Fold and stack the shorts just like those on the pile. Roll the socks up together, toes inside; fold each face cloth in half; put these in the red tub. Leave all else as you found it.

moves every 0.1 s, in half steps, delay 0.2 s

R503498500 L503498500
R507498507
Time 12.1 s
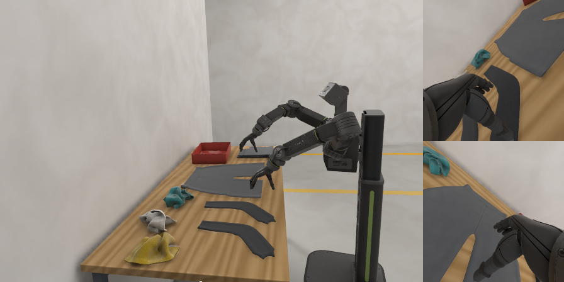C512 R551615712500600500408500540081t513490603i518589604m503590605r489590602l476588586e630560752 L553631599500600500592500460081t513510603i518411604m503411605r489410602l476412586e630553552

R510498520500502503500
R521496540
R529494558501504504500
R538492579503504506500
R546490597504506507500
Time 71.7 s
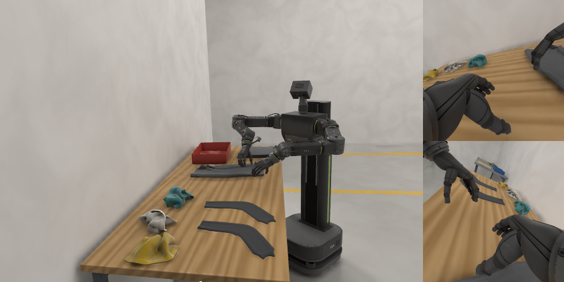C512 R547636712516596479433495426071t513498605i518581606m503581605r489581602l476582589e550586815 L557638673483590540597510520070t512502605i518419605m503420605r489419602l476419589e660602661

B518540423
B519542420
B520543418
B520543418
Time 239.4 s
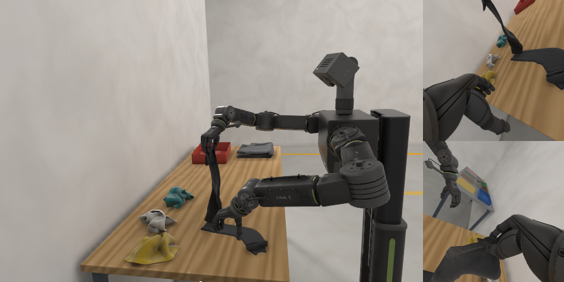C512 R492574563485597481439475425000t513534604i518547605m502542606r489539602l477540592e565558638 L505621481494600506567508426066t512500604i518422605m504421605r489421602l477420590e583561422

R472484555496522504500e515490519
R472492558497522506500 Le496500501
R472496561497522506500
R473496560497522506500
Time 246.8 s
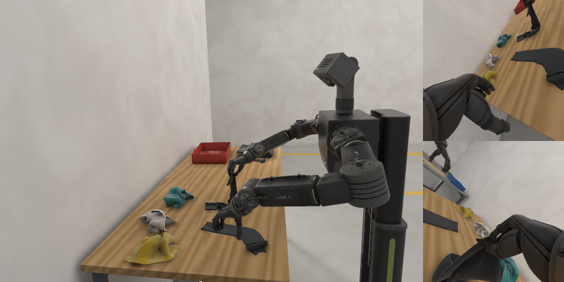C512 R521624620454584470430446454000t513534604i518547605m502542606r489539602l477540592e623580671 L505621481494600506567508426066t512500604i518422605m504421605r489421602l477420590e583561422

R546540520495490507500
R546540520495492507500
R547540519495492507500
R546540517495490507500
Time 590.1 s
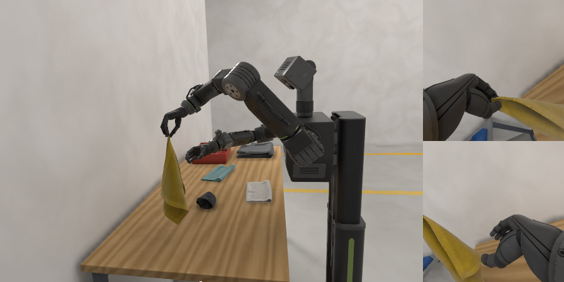C512 R472587593460530413409500542039t513514604i518565606m503566605r489566602l477568592e566585668 L454551552478593470597523499000t516464603i517450606m503453604r490457602l477455592e521501497

R479452435490522507500r500498500l500498500 L503498497503488500500
R477452434490522507500t500506499i500496499m500498499 L503500497503490500500
R477454434490522507500t500503500i500498500m500498500r500498500l500498500e426536429 L501500499501490501500
R477452434490522507500t500504500i500497500l500499500e425528425 L501500499501490501500
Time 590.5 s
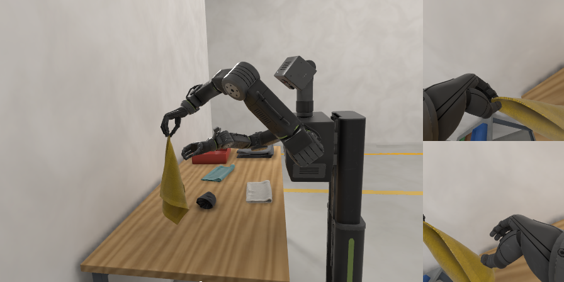C512 R467579583449524417415499552039t513514604i518564606m503565605r489564602l477566592e556593659 L454551551479593470597524505000t516464603i517450606m503453604r490457602l477455592e521501499

R477454437490522507500t500499500i500500501m500500501e428520422 L503498497501490501500l500501500
R478458441491520505500t500499500i500500499m500499500e434516425 L503498497501490501500e505496517
R481464450494518505500t500499500i500500499r500499500l500499500e445510431 L503498497501492501500
R486472458496514504500e457506444 L501498499501494501500
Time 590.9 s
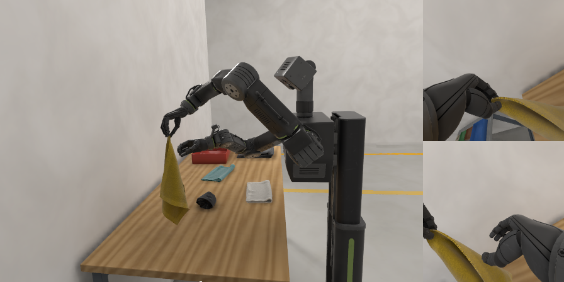C512 R463572574439518423422500562033t513517604i518562606m503563606r489563602l477565592e544597648 L454551551480593470596524511000t516464603i517450606m503453604r490457602l477455592e522502501

R490478468496510504500t500501500m500499500 L503498500501496501500
Ri500500501
hold
hold
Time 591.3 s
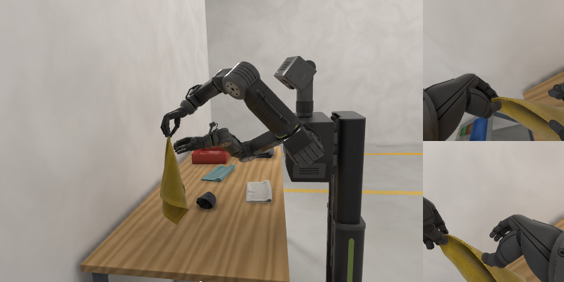C512 R460568567433514427426500568033t513517604i518561605m503562605r489562602l477564592e539598640 L454551551480593470596525514000t515464603i517450606m503453604r490457602l477456592e522501502

hold
hold
hold
hold
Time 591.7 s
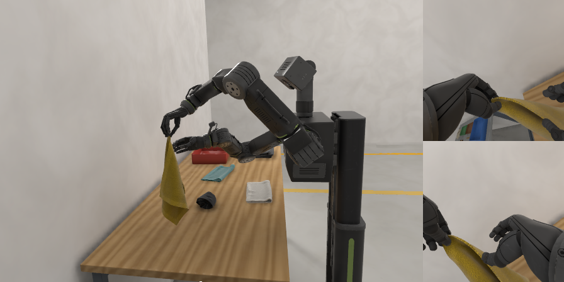C512 R460567567432514428427500568032t513517604i518562606m503562605r489562602l477564592e538598640 L454551551480593470596525515000t515464603i517450606m503453604r490457602l477456592e522501502

hold
R501498501
hold
hold
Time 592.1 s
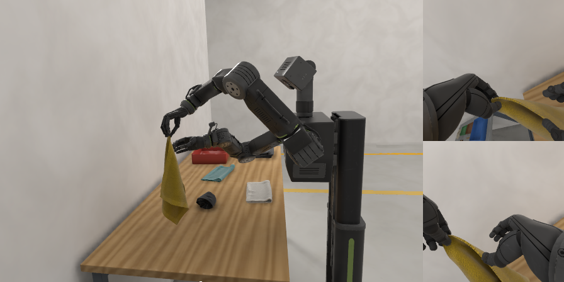C512 R460567567432514428427500568032t513517604i518562606m503562605r489562602l477564592e539598640 L454551551480593470596525514000t515464603i517450606m503453604r490457602l477456592e522501502

hold
hold
hold
hold
hold
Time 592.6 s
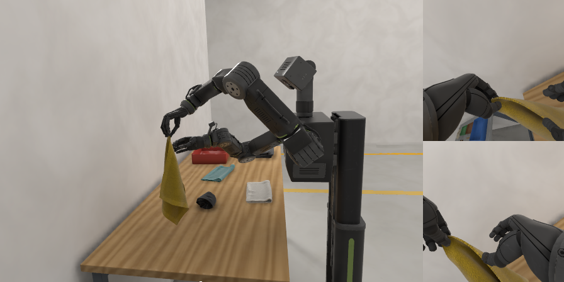C512 R460567567432514428427500568032t513517604i518562606m503562605r489562602l477564592e539598640 L454551551480593470596525514000t515464603i517450606m503453604r490457602l477456592e522501502

hold
hold
hold
hold
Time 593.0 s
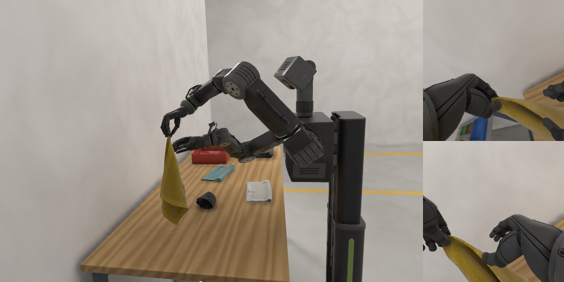C512 R460567567432514428427500568032t513517604i518562606m503562605r489562602l477564592e539598640 L454551551480593470596525514000t515464603i517450606m503453604r490457602l477456592e522501502

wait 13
R496498490
R488498481500502500500
R481498477
R477498475
R477496472500502500500
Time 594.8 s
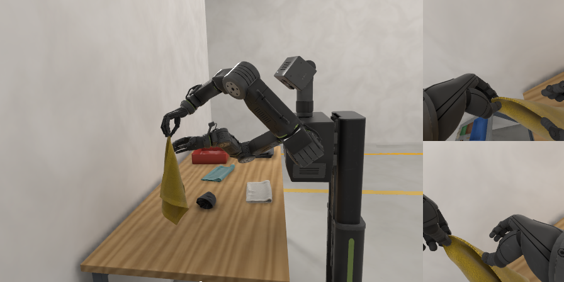C512 R458567566432514428427500568032t513517604i518562606m503562605r489562602l477564592e537598637 L454551551480593470596525514000t515464603i517450606m503453604r490457602l477456592e522501502

R478496474
R478496474
R480498475503502500500i500499500r500499500l500499500e480490475
R485506481m500499500e488496484
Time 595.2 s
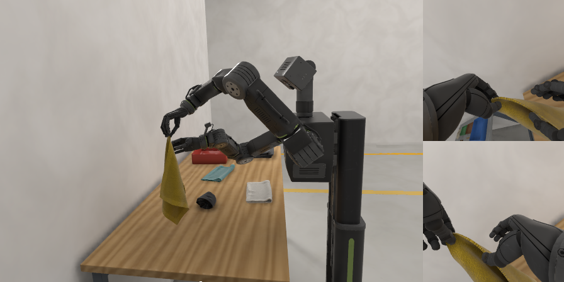C512 R454567562432514428428500569032t513517604i518562606m503562605r489562602l477564592e534598633 L454551551480593470596525514000t515464603i517450606m503453604r490457602l477456592e522501502

R493516490t500501500l500499500e498502491
R502524496500500500500t500504500i500497500r500499500l500499500e506510497
R506528500t500501500i500499500m500499500r500499500l500499500e510514502
R506528500t500503500i500497500m500499500r500494500l500494500
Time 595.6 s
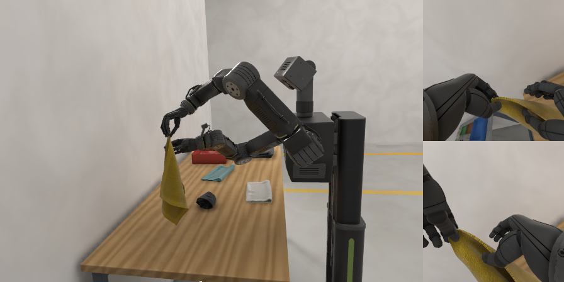C512 R452568559431515429428500570031t513517604i517561606m503561605r490561602l477563592e533598631 L454551551480593470596525514000t515464603i517450606m503453604r490457602l477456592e522501502

R506528500t500499500i500501500r500499500l500499500
R504530499
R506532500t500499500i500501500m500499500
R506534500
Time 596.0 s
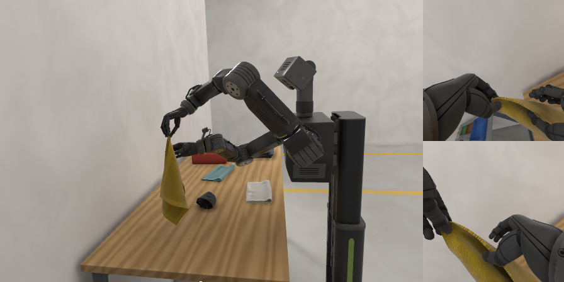C512 R452573559431514429428500570028t513519604i517559606m503560605r490558602l477560592e535600631 L454551551480593470596525514000t515464603i517450606m503453604r490457602l477456592e522501502

R506532500
R504532499
R504534499t500501500i500498500r500499500l500499500e513514502
R504534499i500499500r500499500l501500500e513512502
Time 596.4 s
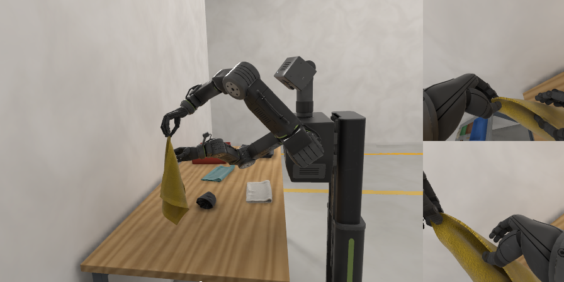C512 R453578559431514429428500570028t513519604i517560606m503559605r490560602l477561592e537604631 L454551551480593470596525514000t515464603i517450606m503453604r490457602l477456592e522501502

R506534500e513512502
R506532500e513514502
R506532500e513516499
R504532499l499499500e513516499
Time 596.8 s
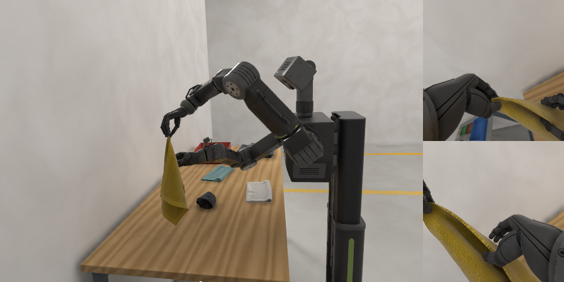C512 R453584559431514429428500570027t513520604i517558606m503559605r490559602l477561592e539606632 L454551551480593470596525514000t515464603i517450606m503453604r490457602l477456592e522501502

R504532499e513516499
R504532499e513514499
R504532499e513514499
R504524499
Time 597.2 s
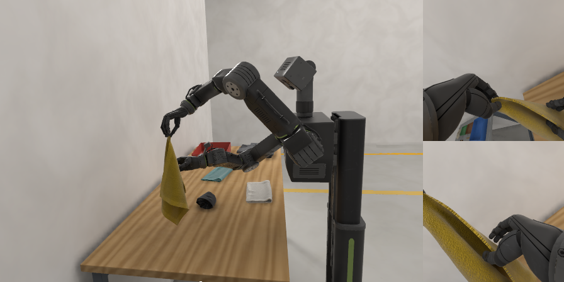C512 R454589559431514429428500570027t513520604i517558606m503559605r490559602l477561592e541608631 L454551551480593470596525514000t515464603i517450606m503453604r490457602l477456592e522501502

hold
hold
hold
hold
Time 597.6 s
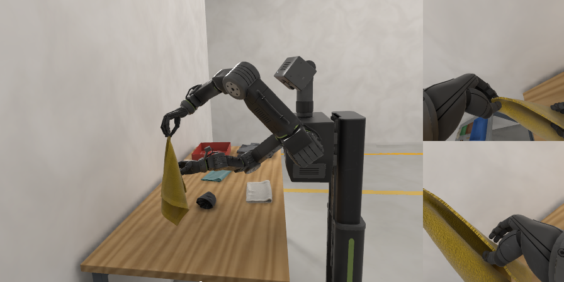C512 R454592559431514429428500570027t513520604i517558606m503559605r490559602l476561592e543610631 L454551551480593470596525514000t515464603i517450606m503453604r490457602l477456592e522501502

hold
hold
hold
hold
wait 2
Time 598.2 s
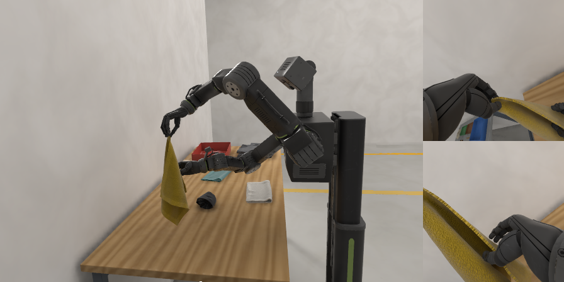C512 R454593559431514429428500570027t513520604i517558606m503559605r490559602l476561592e543610631 L454551551480593470596525514000t515464603i517450606m503453604r490457602l477456592e522501502

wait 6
R504508502m500499500
R504518502i500498500m499500500r500499500l500499500
R507526502t500501500i500499500m500499500
R507530502t500499500i500499500
R507530502t500505499i500497499m500498500r500494500l501494500
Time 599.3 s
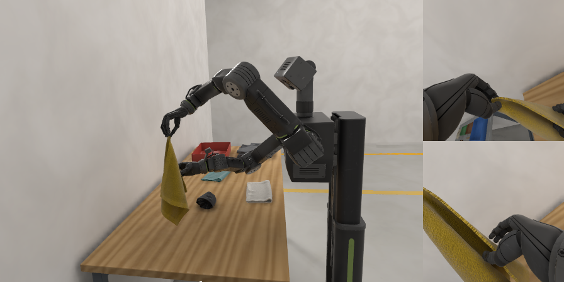C512 R454595559431515429428500570026t513520604i517557606m503559605r490558602l476560592e544611631 L454551551480593470596525514000t515464603i517450606m503453604r490457602l477456592e522501502

R507532502t501510498i500494498m500497499
R507530502t501513497i500493498m500497499e513510502
R508532503m500497499r500497500l500497500e513510502
R508532503t500503500i500498500e517514498
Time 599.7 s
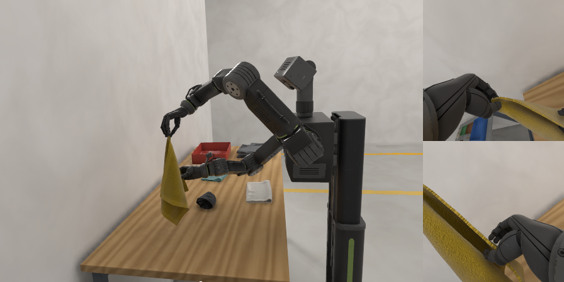C512 R455600560431514429428500570014t514528603i517552604m503556604r490553602l477555592e546613631 L454551551480593470596525514000t515464603i517450606m503453604r490457602l477456592e522501502

R508532503t499499501r500498500l500498500e520520492
R507530502499500501500t499496502i500502501m500501501r500501500l500501500e525524488
R507530502t499493502i500504501r500504500l500504500e525526485
R507530502t499492502i500506501m500502501r500506500l500506500
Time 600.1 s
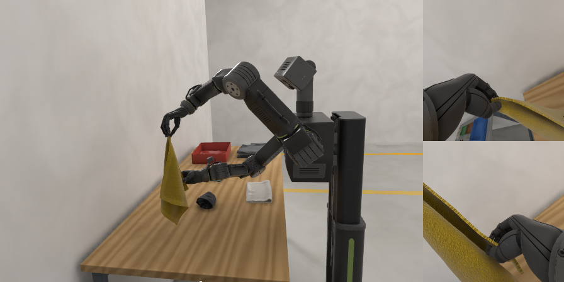C512 R456605560431514429428500570010t513530603i517551604m503554604r490551602l477553592e549616631 L454551551480593470596525514000t515464603i517450606m503453604r490457602l477456592e522501502

R507530502
R506522500
hold
R503504500
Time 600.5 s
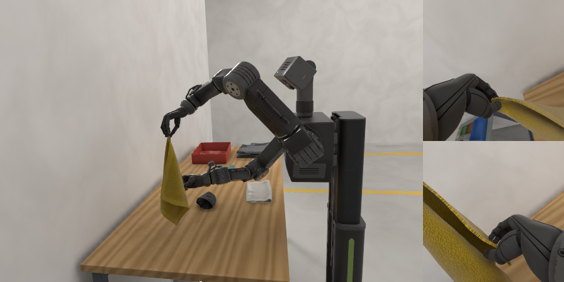C512 R456610561431514429428500570021t512523605i517556605m503556605r490557602l477558592e553619629 L454551551480593470596525514000t515464603i517450606m503453604r490457602l477456592e522501502

hold
hold
hold
hold
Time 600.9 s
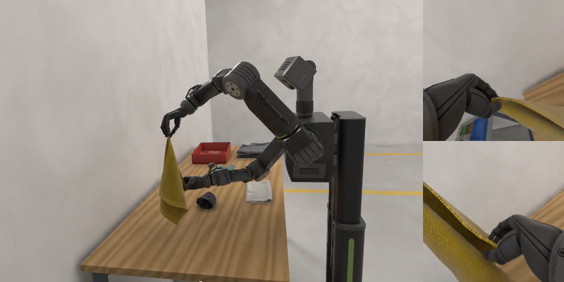C512 R457610561431514429428500570022t512522605i517557605m503556605r490557602l477558592e553619629 L454551551480593470596525514000t515464603i517450606m503453604r490457602l477456592e522501502

hold
hold
hold
hold
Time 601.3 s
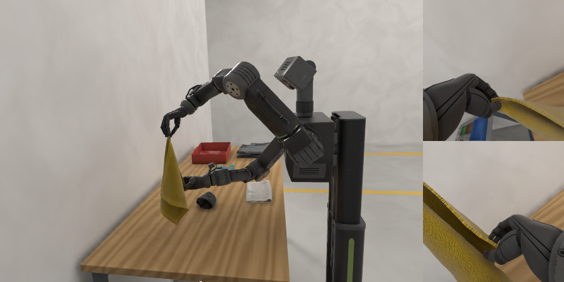C512 R457610561431514429428500570022t512522605i517557605m503556605r490557602l477558592e553619629 L454551551480593470596525514000t515464603i517450606m503453604r490457602l477456592e522501502

hold
hold
hold
hold
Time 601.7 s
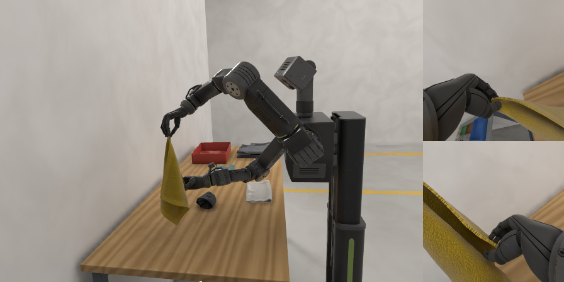C512 R457610561431514429428500570022t512522605i517557605m503556605r490557602l477558592e553619629 L454551551480593470596525514000t515464603i517450606m503453604r490457602l477456592e522501502

hold
hold
hold
hold
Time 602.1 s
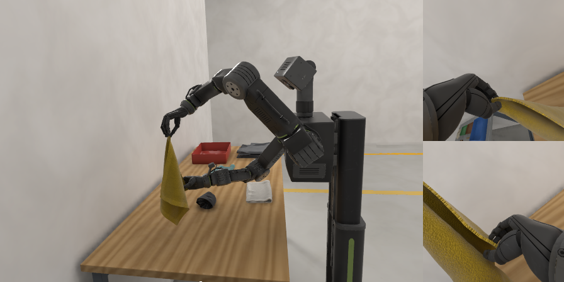C512 R457610561431514429428500570022t512522605i517557605m503556605r490557602l477558592e553619629 L454551551480593470596525514000t515464603i517450606m503453604r490457602l477456592e522501502

hold
hold
hold
R506500503i500499500r500499500l500499500
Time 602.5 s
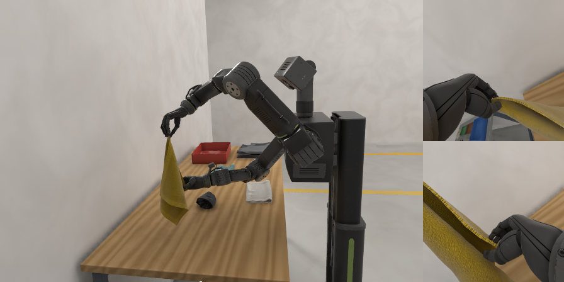C512 R457610561431514429428500570022t512522605i517557605m503556605r490557602l477558592e553619629 L454551551480593470596525514000t515464603i517450606m503453604r490457602l477456592e522501502

R510502507t500501500i500498500m500499500
R512502513
R514504515t501502500i500498500m500498500r500498500l500498500
R514504515t501507499r500494500l500494500
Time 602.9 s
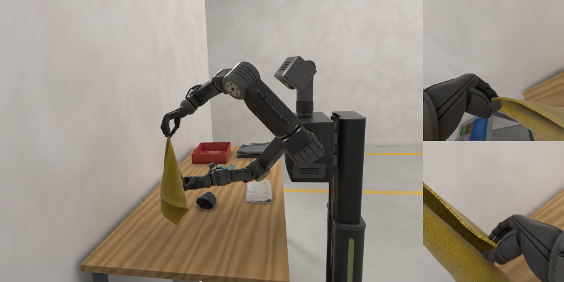C512 R457611562431514429428500570020t512523605i517555605m503556605r490556602l477558592e554620630 L454551551480593470596525514000t515464603i517450606m503453604r490457602l477456592e522501502

R514504515t501512497i500496499m500497499
R514504512t501516495i500493498m500496499r500495500l500495500e517506506
R514504512t501512496
Rt500505498i500497499r500498500l500498500
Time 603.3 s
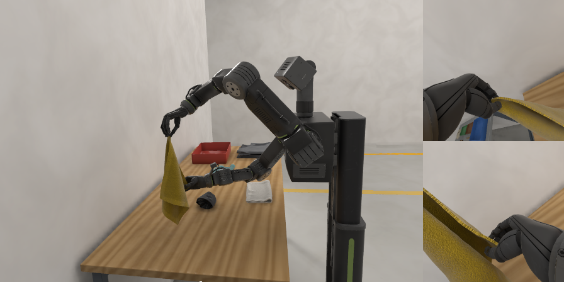C512 R459611564431514429428500570006t513533602i517551604m503553605r490550602l477552592e557620632 L454551551480593470596525514000t515464603i517450606m503453604r490457602l477456592e522501502

Rt500500501i500499500
Rt500498501
Rt500497501i500500501m500501500r500499500l500499500
Rm500500501r500498500l500498500
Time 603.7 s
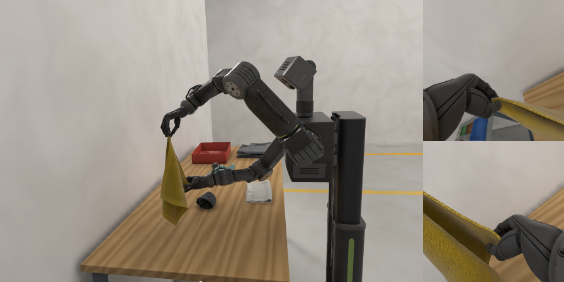C512 R460612565431514429428500570004t513535603i518550604m503551604r490549602l477550592e558621632 L454551551480593470596525514000t515464603i517450606m503453604r490457602l477456592e522501502

R503498500t499497501
hold
hold
Rr500499500l500499500
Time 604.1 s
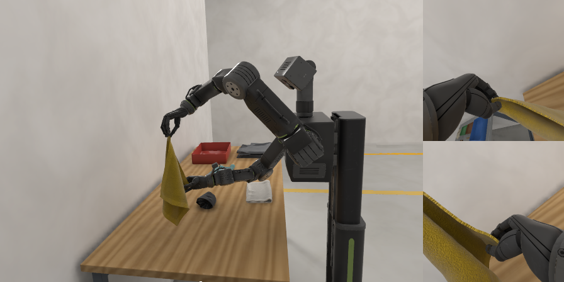C512 R460612565431514429428500570007t513531604i518551605m503551605r490547602l477548592e558621633 L454551551480593470596525514000t515464603i517450606m503453604r490457602l477456592e522501502

hold
Rt500499500
hold
hold
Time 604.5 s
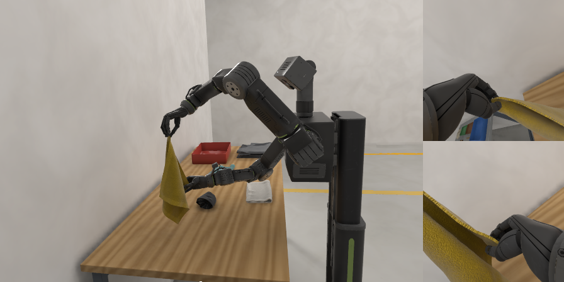C512 R460612565431514429428500570008t513531604i518551605m503551605r490546602l477547592e558621633 L454551551480593470596525514000t515464603i517450606m503453604r490457602l477456592e522501502

hold
hold
hold
hold
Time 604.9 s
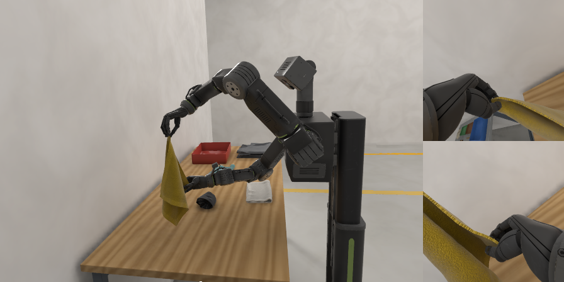C512 R460612565431514429428500570009t512530604i518551605m503551605r490546602l477547592e558621633 L454551551480593470596525514000t515464603i517450606m503453604r490457602l477456592e522501502

hold
hold
hold
hold
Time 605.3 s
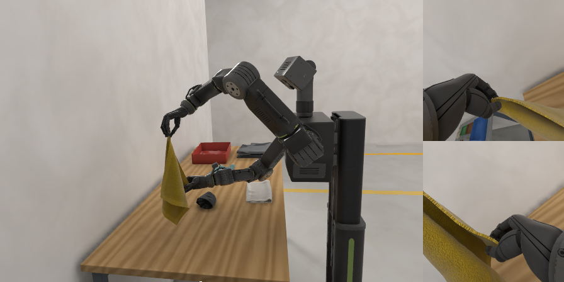C512 R460612565431514429428500570009t512530604i518551605m503551605r490546602l477547592e558621633 L454551551480593470596525514000t515464603i517450606m503453604r490457602l477456592e522501502

hold
hold
hold
hold
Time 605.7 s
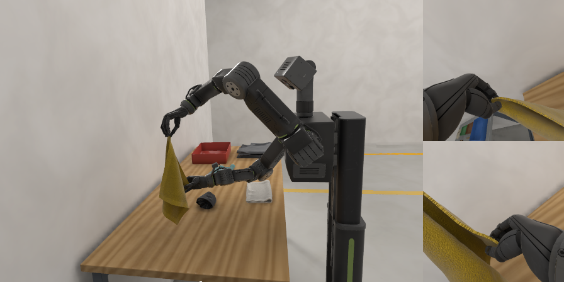C512 R460612565431514429428500570009t512530604i518551605m503551605r490546602l477547592e558621633 L454551551480593470596525514000t515464603i517450606m503453604r490457602l477456592e522501502

hold
hold
hold
hold
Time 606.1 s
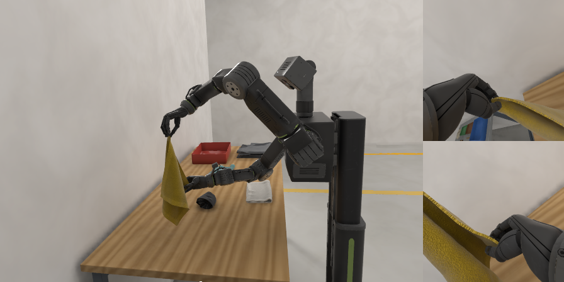C512 R460612565431514429428500570009t512530604i518551605m503551605r490546602l477547592e558621633 L454551551480593470596525514000t515464603i517450606m503453604r490457602l477456592e522501502

hold
hold
hold
hold
